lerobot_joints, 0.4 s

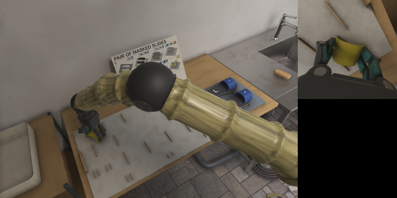R joints 118 -7 -14 70 20 -50 -99, 928 -258 34, 0 -1 -100, 100 -8 0, 74. Torso joints 650. Base. Camera 392 133 853, 33 -62 -71, -91 -41 -7
{"j1.pos": 117.7, "j2.pos": -6.5, "j3.pos": -14.2, "j4.pos": 70.2, "j5.pos": 20.0, "j6.pos": -50.0, "j7.pos": -99.4, "grip.pos": 66, "t1.pos": 649.9, "forward.pos": 0.0, "left.pos": 0.0, "turn_left.pos": 0.0}

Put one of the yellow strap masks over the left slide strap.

{"j1.pos": 119.1, "j2.pos": -6.9, "j3.pos": -14.7, "j4.pos": 71.3, "j5.pos": 20.7, "j6.pos": -50.4, "j7.pos": -100.1, "grip.pos": 63, "t1.pos": 650.9, "forward.pos": 0.0, "left.pos": 0.1, "turn_left.pos": 0.0}
